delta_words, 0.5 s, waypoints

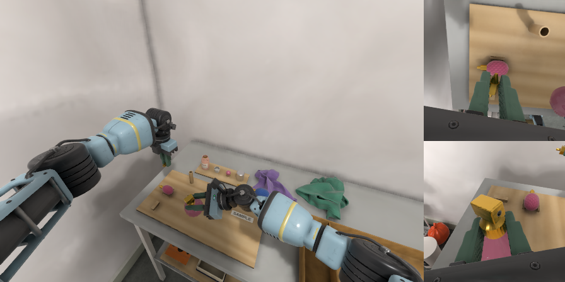R -79 537 386, -91 37 19, 10 -25 96, 29. L -195 488 549, -1 100 0, 84 1 -54, 13. Base. Camera 649, 0 57 82, 100 0 0

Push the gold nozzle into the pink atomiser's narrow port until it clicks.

R left 1 down 8 near 3 tipnear 13 cw 3 tipleft 7 close 9 L right 0 close 13 B500500500
